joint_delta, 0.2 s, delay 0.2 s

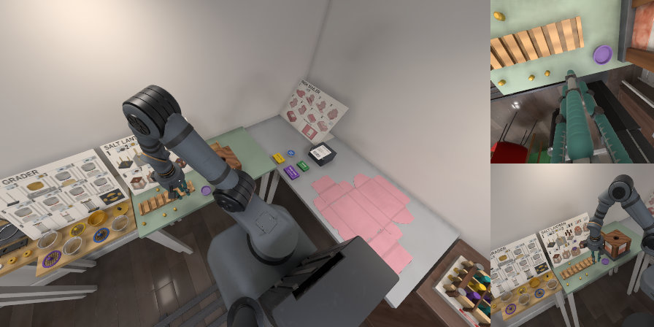R joints -15 -19 33 127 -8 24 1, 459 205 112, 0 -1 -100, 48 -88 1, 30. Torso joints 875. Base. Camera 3 131 839, 50 -31 -81, -52 -85 0

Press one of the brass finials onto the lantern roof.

R438496623406515460571500
